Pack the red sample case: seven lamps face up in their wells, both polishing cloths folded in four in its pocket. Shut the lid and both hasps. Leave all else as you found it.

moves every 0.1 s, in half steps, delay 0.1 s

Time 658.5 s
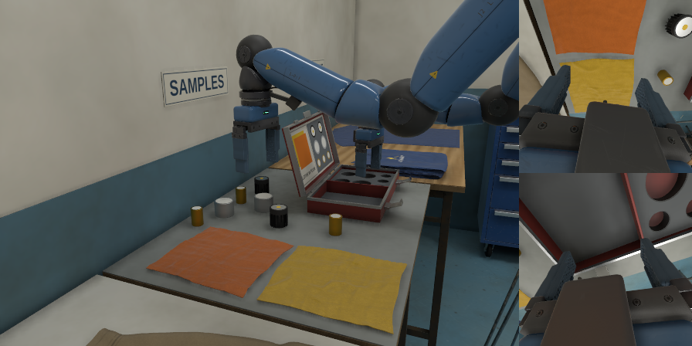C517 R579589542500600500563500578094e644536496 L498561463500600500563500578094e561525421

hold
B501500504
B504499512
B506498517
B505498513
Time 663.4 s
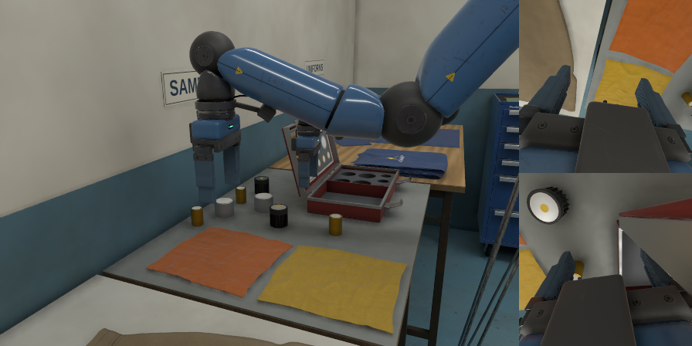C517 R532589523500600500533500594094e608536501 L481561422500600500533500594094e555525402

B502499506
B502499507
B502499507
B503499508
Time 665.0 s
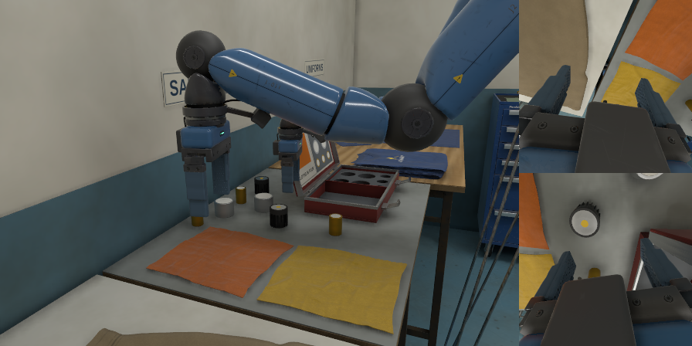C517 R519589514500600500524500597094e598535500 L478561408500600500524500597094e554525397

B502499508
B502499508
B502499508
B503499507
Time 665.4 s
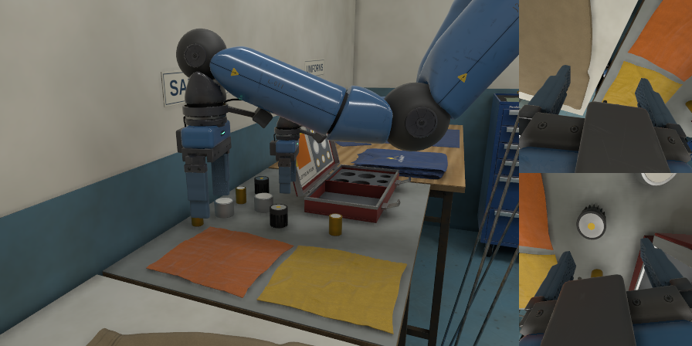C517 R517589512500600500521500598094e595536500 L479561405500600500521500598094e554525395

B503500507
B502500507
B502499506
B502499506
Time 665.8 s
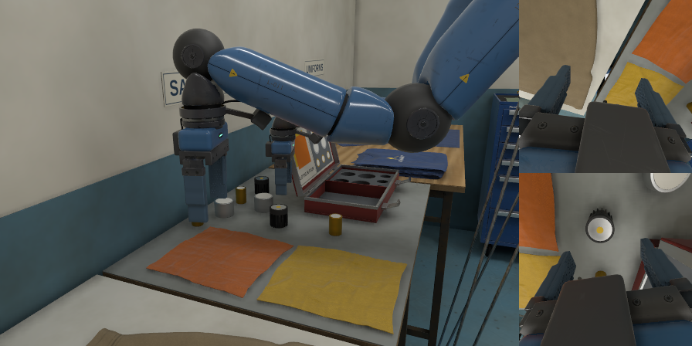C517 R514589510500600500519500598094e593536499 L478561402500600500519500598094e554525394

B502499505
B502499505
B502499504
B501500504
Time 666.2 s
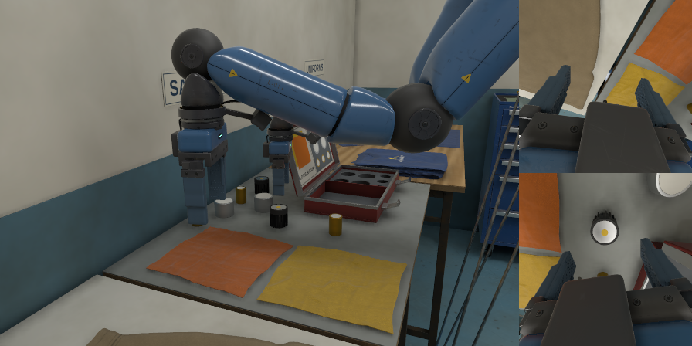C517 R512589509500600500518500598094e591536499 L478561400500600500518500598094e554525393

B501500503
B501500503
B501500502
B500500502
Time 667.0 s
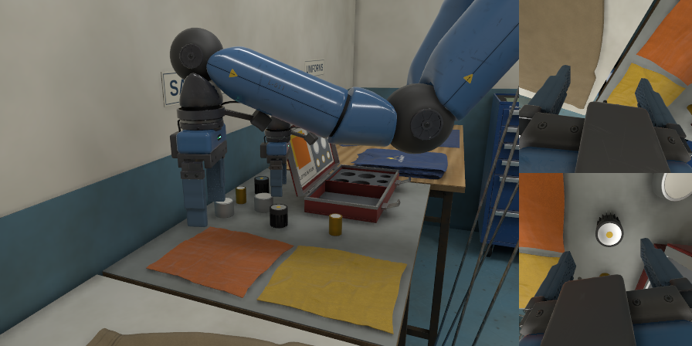C517 R510589506500600500516500599094e589536498 L478560398500600500516500599094e554525392

B515495544
B519494554
B520494555
B517495548
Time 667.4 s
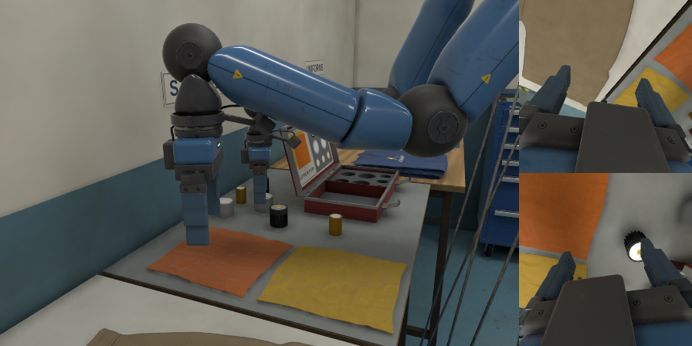C517 R494589490500600500501500600094e574536494 L479561377500600500501500600094e555525384

B511497534
B504499515
hold
hold
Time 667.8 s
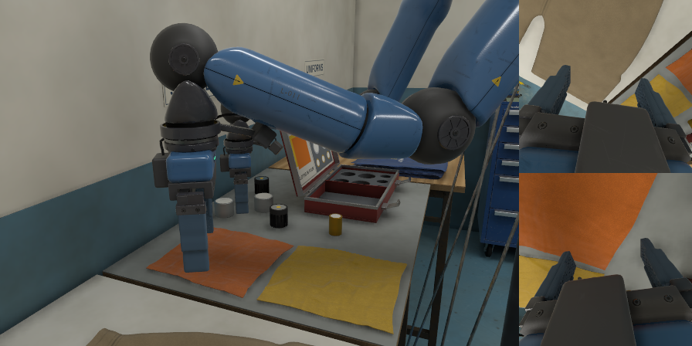C517 R488589482501600500494500600094e567535491 L480561369500600500494500600094e556525380

hold
hold
hold
hold
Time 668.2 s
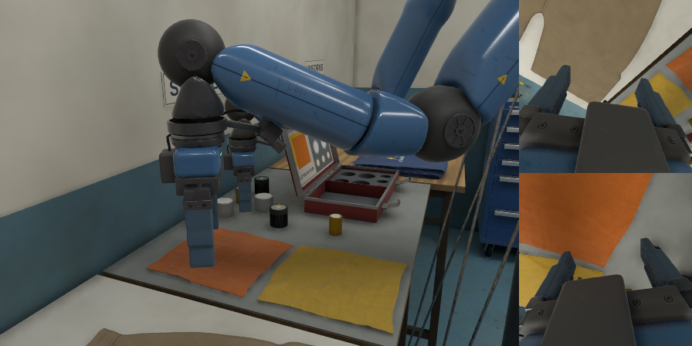C517 R489589482500600500494500600094e568536491 L480561369500600500494500600094e556525380

hold
hold
hold
R496502515500502503500
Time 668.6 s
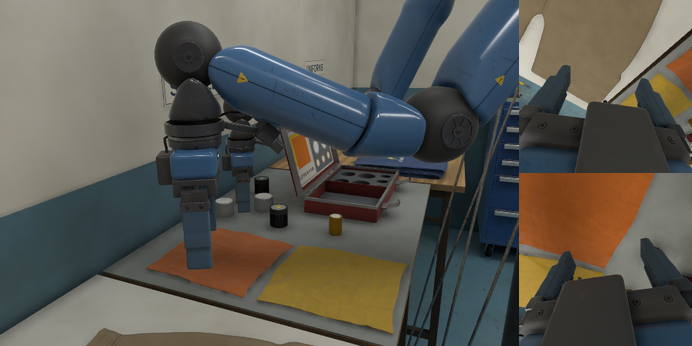C517 R489589482500600500494500600094e568536491 L480561369500600500494500600094e556525380

R489506530501506504496
R482510550499510506500
R475512569499514508493
R474512580501516512500
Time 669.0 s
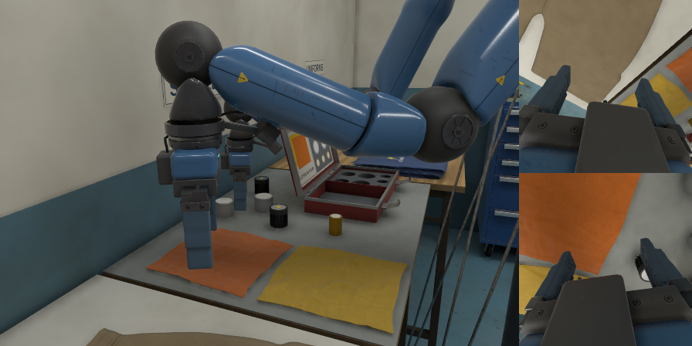C517 R485591493496600500502501600087e567535495 L480561369500600500494500600094e556525380

R473514583501518512497
R473514586501518512500
R471514587503516510497
R470514585504516512500
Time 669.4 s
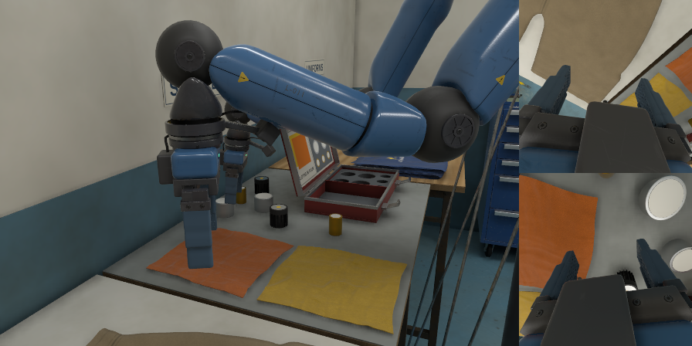C517 R479595512488599501515500599081e565534500 L480561369500600500494500600094e556525380

R471514584504518512500
R476512576503516510500
R479510564501512509497
R485506545502510506500
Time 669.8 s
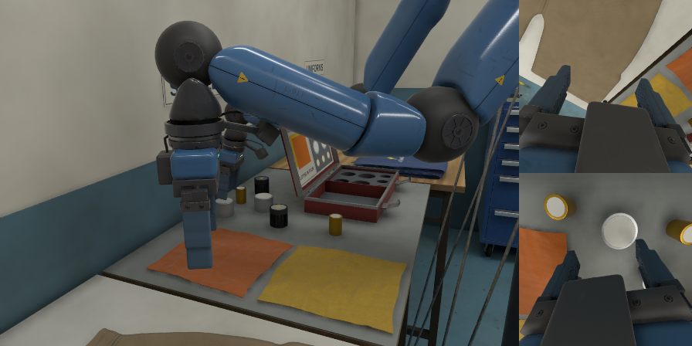C517 R473598529480598505526500597078e562532506 L480561369500600500494500600094e556525380

R491504529502506503500
R495500513502502503500
hold
hold
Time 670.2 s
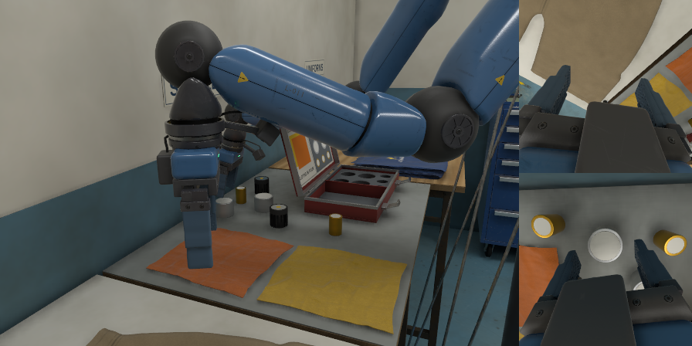C517 R472598532478597507529500596078e561532507 L480561369500600500494500600094e556525380

hold
R500506500
R500514500
R500524500
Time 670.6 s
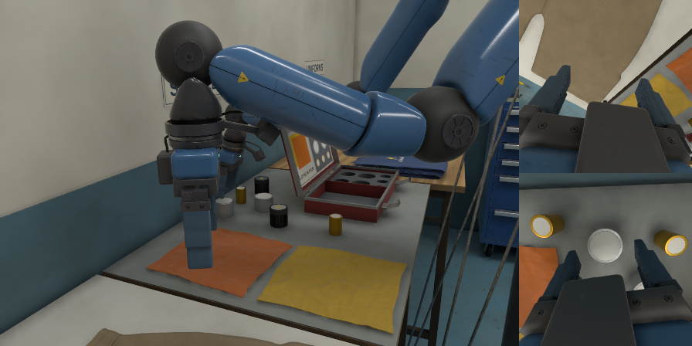C517 R472600532478597507529500596078e561532507 L480561369500600500494500600094e556525380

R499530498
R499530498
R499528498
R500520500500502500500
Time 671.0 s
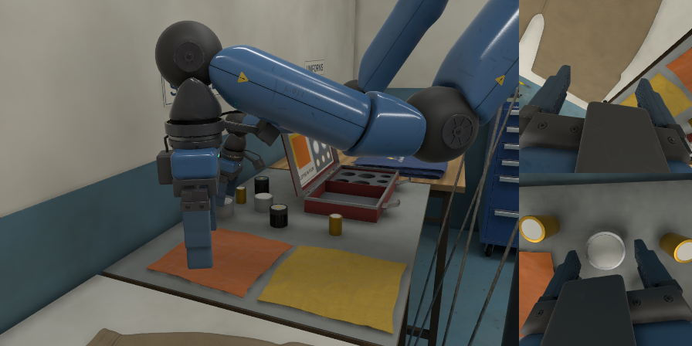C517 R472607532478597507529500596078e559531507 L480561369500600500494500600094e556525380

R500512500
hold
hold
R500500500500500500473
hold
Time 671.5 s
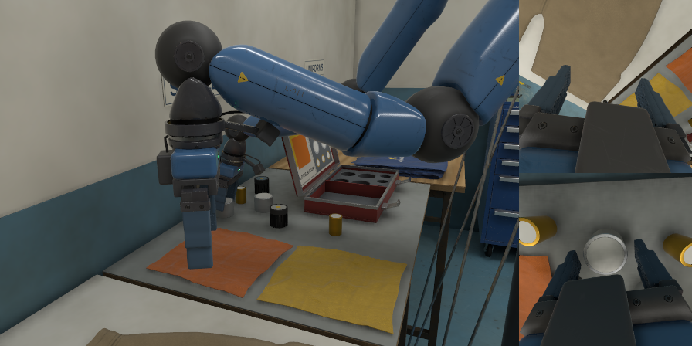C517 R472608532479597507530500596078e559530508 L480561369500600500494500600094e556525380

hold
hold
hold
hold
hold
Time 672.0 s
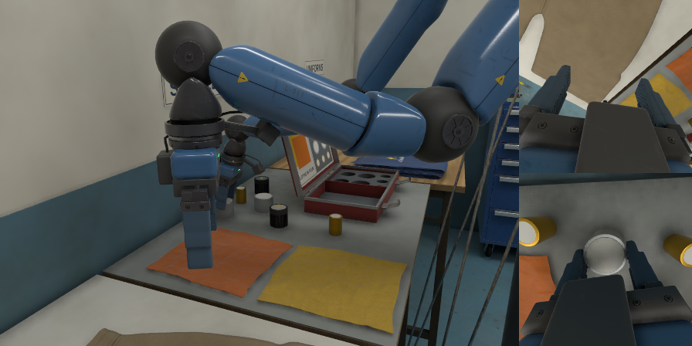C517 R472608532479597507530500596057e559530508 L480561369500600500494500600094e556525380

hold
R502484499500500500493
R503466498500500500504
R509446491
R520434486
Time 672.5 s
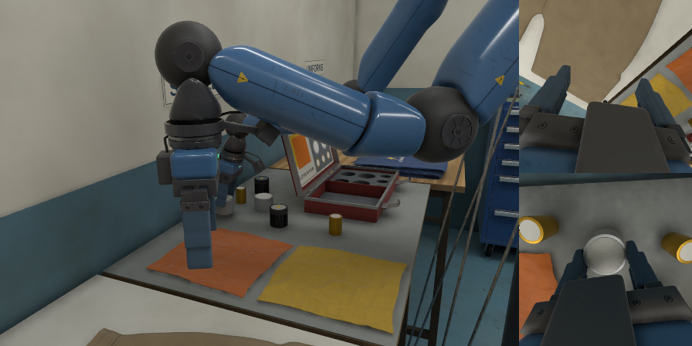C517 R472603532479597507530500596057e561532507 L480561369500600500494500600094e556525380

R542438473
R561452462
R575470457499502498500
R580484458
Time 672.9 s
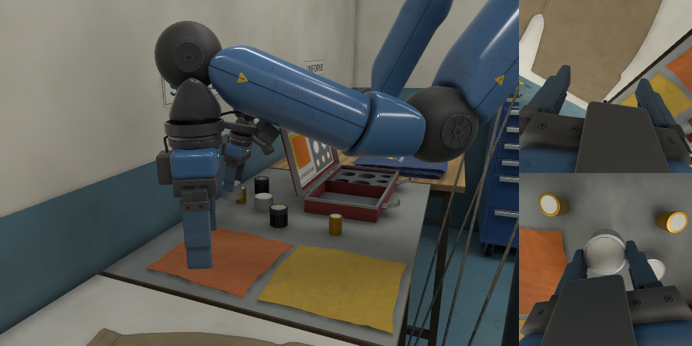C517 R482591525478597507530500595057e575538502 L480561369500600500494500600094e556525380

R583494458500502500500
R584496463500504500500
R587498467500504500500
R589498473500504500500
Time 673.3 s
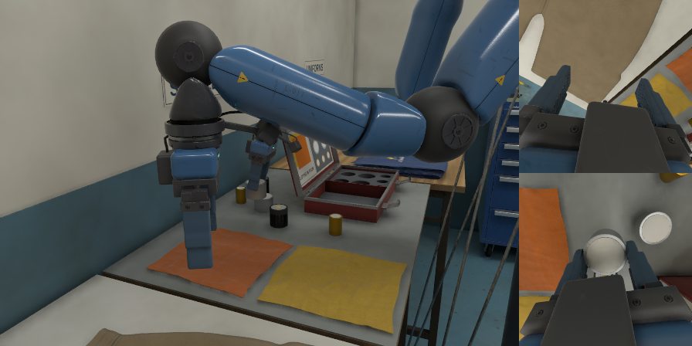C517 R500589516478597507532500595057e594542497 L480561369500600500494500600094e556525380

R590498485499506498500
R591500497499506498500
R588500513500506500500
R587500529500506500500
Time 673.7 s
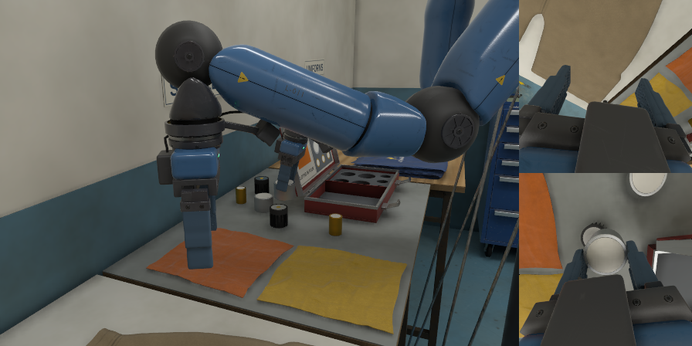C517 R520589514479597508536500593057e613542493 L480561369500600500494500600094e556525380

R584500539
R577500543500504500500
R553500533502504499500
R520500515
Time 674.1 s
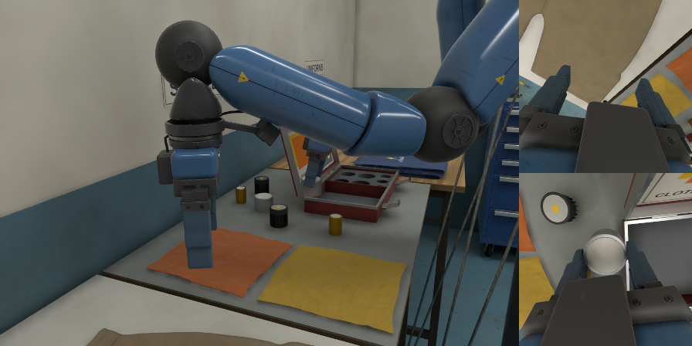C517 R538589522479597508539501592057e624540486 L480561369500600500494500600094e556525380

hold
hold
hold
hold
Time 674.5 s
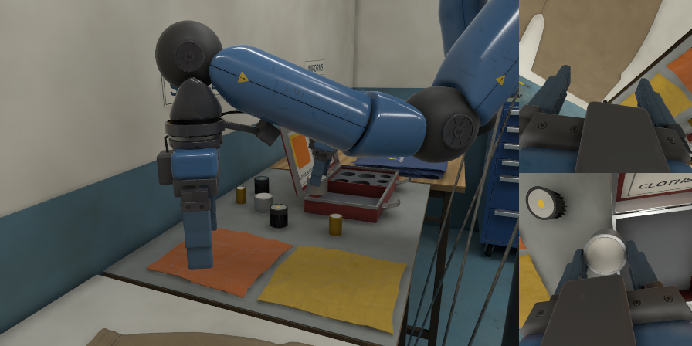C517 R539589523480598509539500592057e624540486 L480561369500600500494500600094e556525380

R505498507498502497500
R510498515496502491500
R514498527493504483500
R518496539491506480500
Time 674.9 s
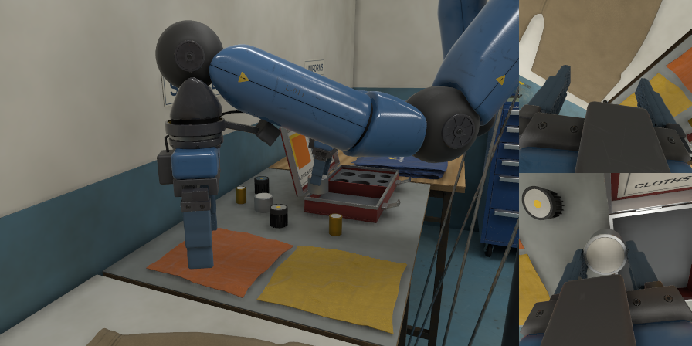C517 R540589525484599507540500591057e620541487 L480561369500600500494500600094e556525380

R525496553489506478500
R535498566491506480500
R539498575494506485500
R540498577499504491500
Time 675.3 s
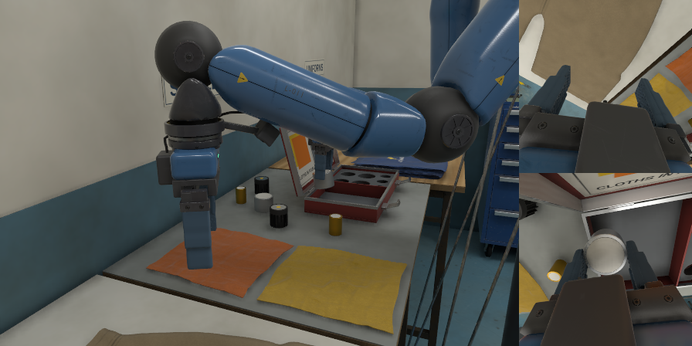C517 R547589537499600499545501589057e609543491 L480561369500600500494500600094e556525380

R542500576499504496500
R545500574500504497500
R547502572503504500500
R547502572504504502500
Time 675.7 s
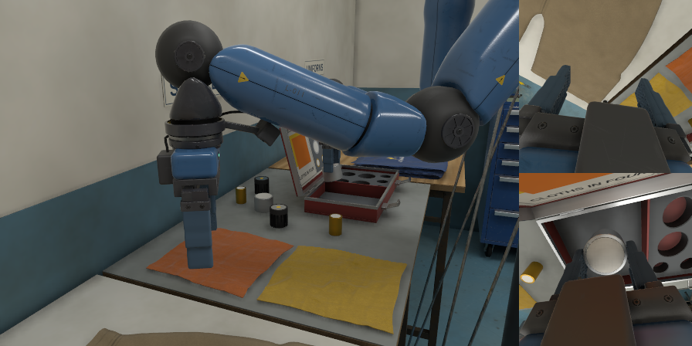C517 R556589554502600498548501588057e604543494 L480561369500600500494500600094e556525380

R547504572503504505500
R549504573506502508500
R551506569509502509500
R553506568509502509500
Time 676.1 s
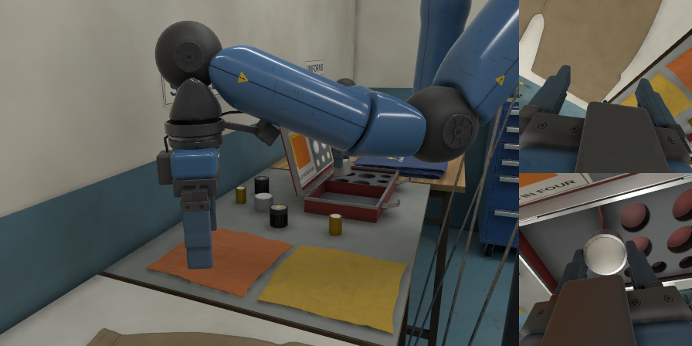C517 R567590569497600500550501587057e602543498 L480561369500600500494500600094e556525380

R558506562508502511500
R562506556509502516500
R564508552512502516500
R565512550510502515500
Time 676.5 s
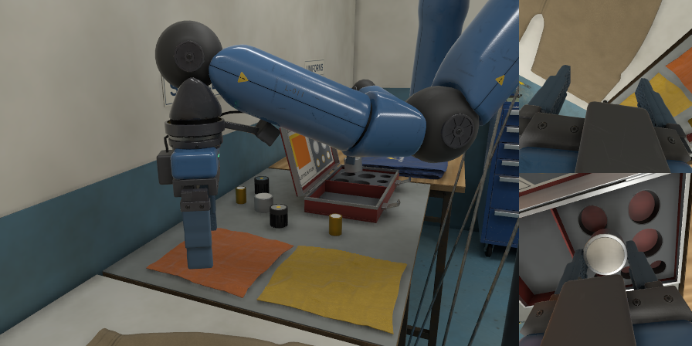C517 R580592583486599507551501586057e603543501 L480561369500600500494500600094e556525380

R558518540507502510500
R546522534
R528522522
R515518511
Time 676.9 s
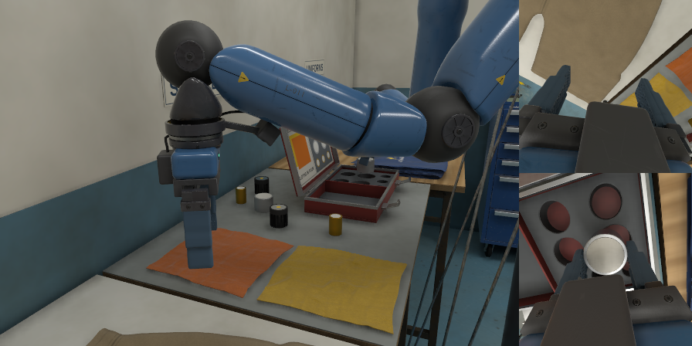C517 R592596591480597511552501586057e603542505 L480561369500600500494500600094e556525380

R507510503
hold
R500498500
hold
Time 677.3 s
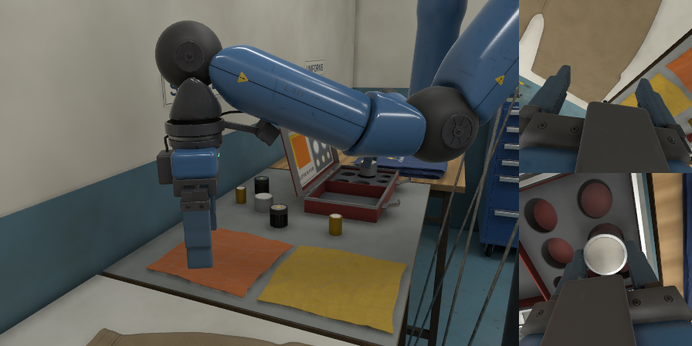C517 R593598592481598511552500586057e603542505 L480561369500600500494500600094e556525380

R500498500501500502500
R498500501
R497502502
R495506503500498500500
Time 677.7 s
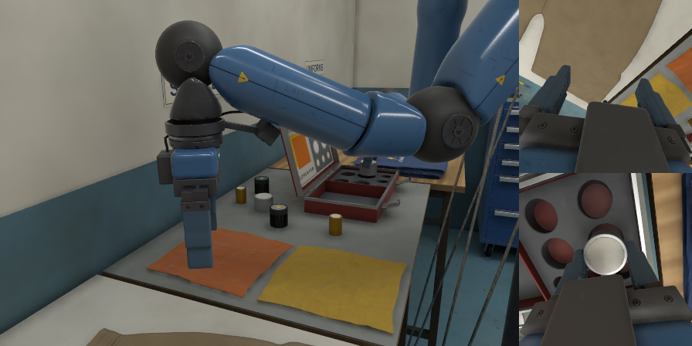C517 R593598592480597512552500586057e603542505 L480561369500600500494500600094e556525380

R497508502
R498508501
R500510500
R500510500
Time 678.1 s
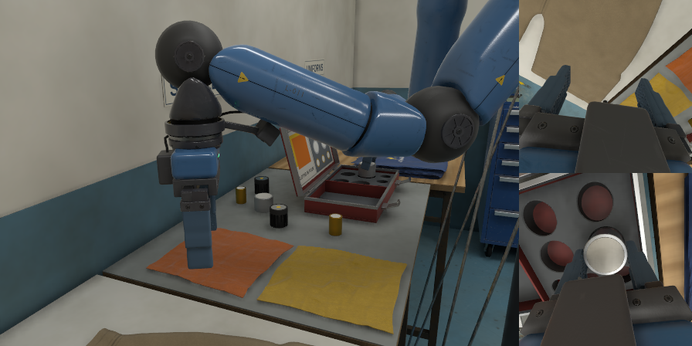C517 R592600592480597511551500586057e603542506 L480561369500600500494500600094e556525380

R500510500
R500510500
R500510500
R500510500
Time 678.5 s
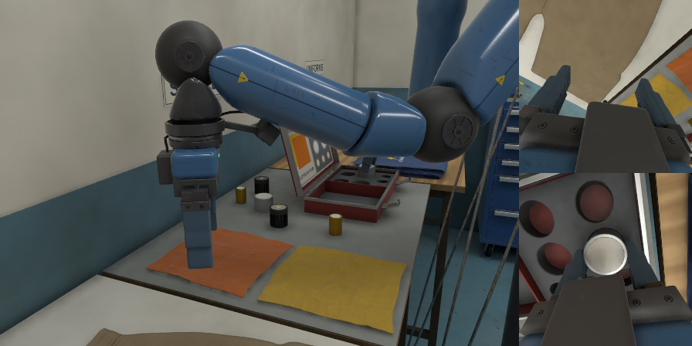C517 R592603592480597511551500586057e603542506 L480561369500600500494500600094e556525380

R502510499
R502510499
R500510500
R500510500
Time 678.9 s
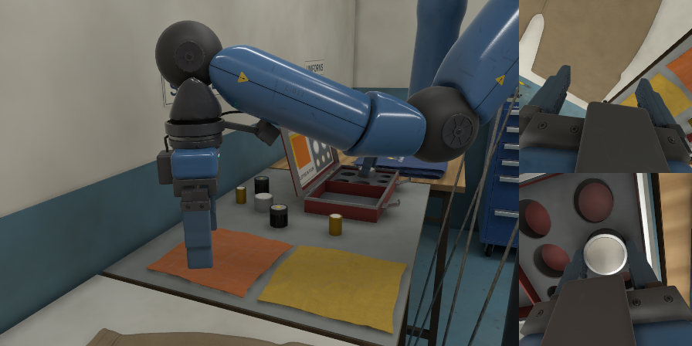C517 R592605592480597511551500586057e603542506 L480561369500600500494500600094e556525380

R500506500
R500504500
hold
hold
R500502500500500500510
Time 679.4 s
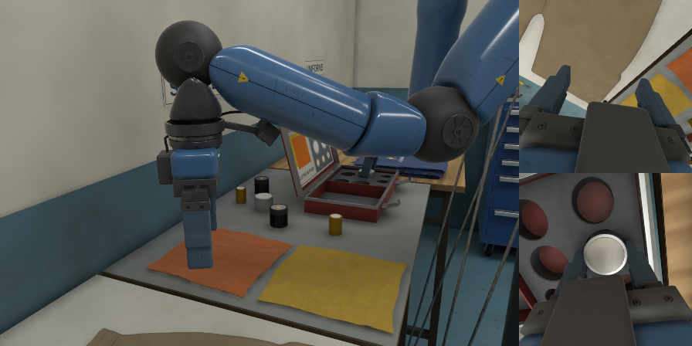C517 R592606592480597512551500586057e603542506 L480561369500600500494500600094e556525380

R500502500500500500506
hold
hold
hold
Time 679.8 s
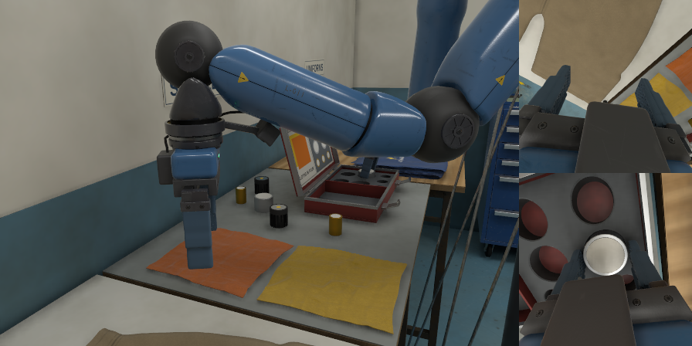C517 R592607592480597511551500586063e603542506 L480561369500600500494500600094e556525380

hold
R500492500
R500480500
R502468499
R502460499
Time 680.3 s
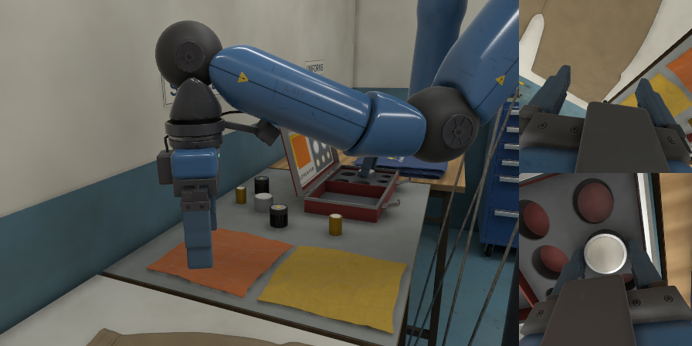C517 R592604592480597512551500586063e603542506 L480561369500600500494500600094e556525380

R500464500
R500480500
hold
hold
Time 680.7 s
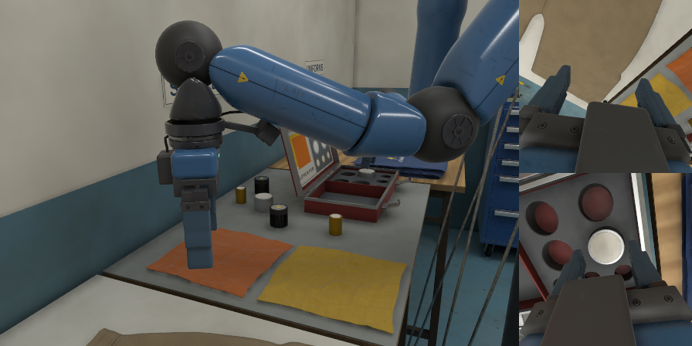C517 R592598592480597512551500586063e603542506 L480561369500600500494500600094e556525380

R488496494499500498500
R476490483498500494500
R459484470495500489500
R445480458492500486500
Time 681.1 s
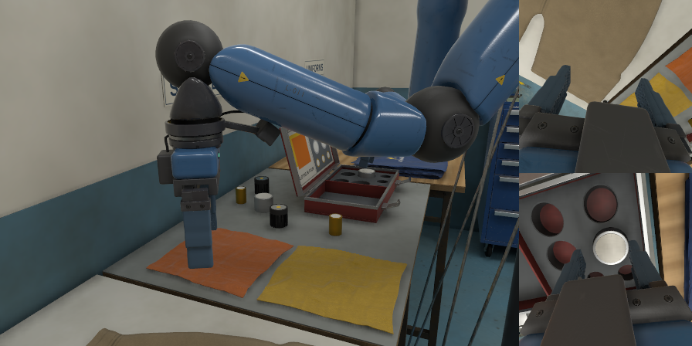C517 R588596590484598510551500586063e603542504 L480561369500600500494500600094e556525380

R438478448491500487500
R437478442491500487503
R439482435492500489500
R443486430493502490500
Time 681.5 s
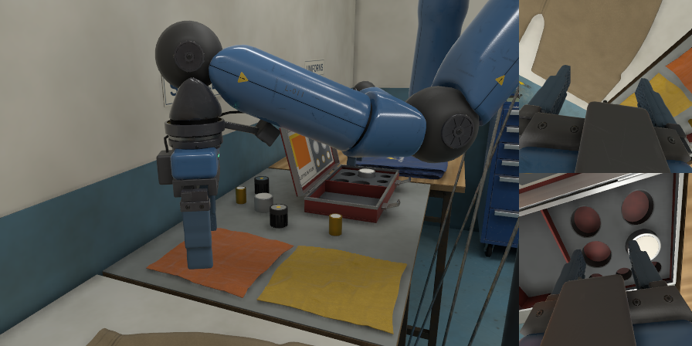C517 R575592578494600504551499586063e602543499 L480561369500600500494500600094e556525380

R446490428494504492500
R447492425495506493500
R445492426494510495500
R445494426495512496500
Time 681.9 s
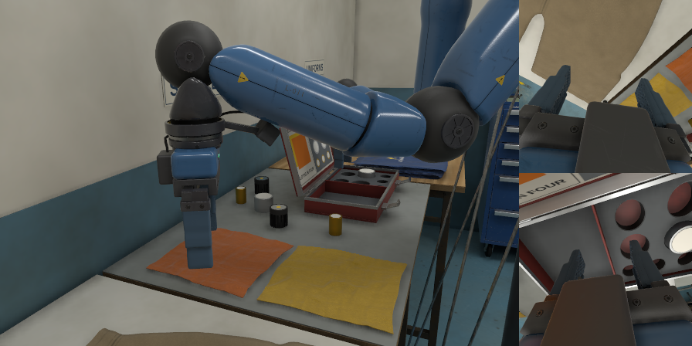C517 R562589562501600501554499584066e604543495 L480561369500600500494500600094e556525380

R445496426496512498500
R447498425497514500503
R450500423500518503500
R453500420501522504500
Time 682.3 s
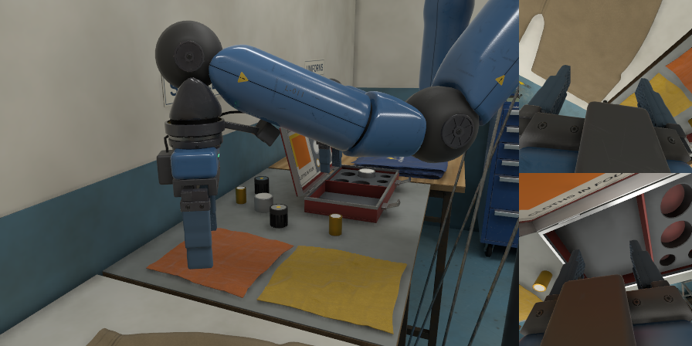C517 R550589546503600499563499578066e607543492 L480561369500600500494500600094e556525380

R453500420501526504500
R453502420501530504500
R448502427502532506500
R441500431503534505500
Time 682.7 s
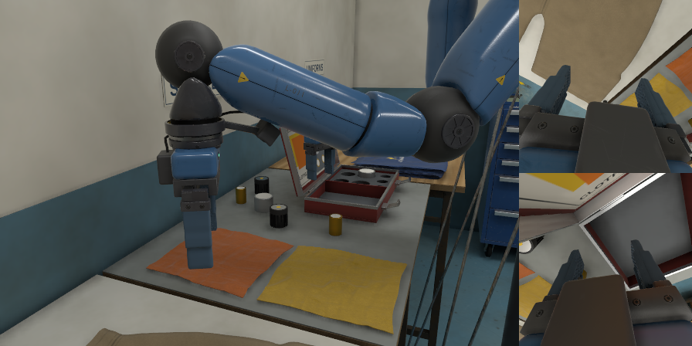C517 R540589529501600501577499563069e609543492 L480561369500600500494500600094e556525380

R435502440503536505500
R430502449506534505503
R431502461507534507500
R437502474509534506500
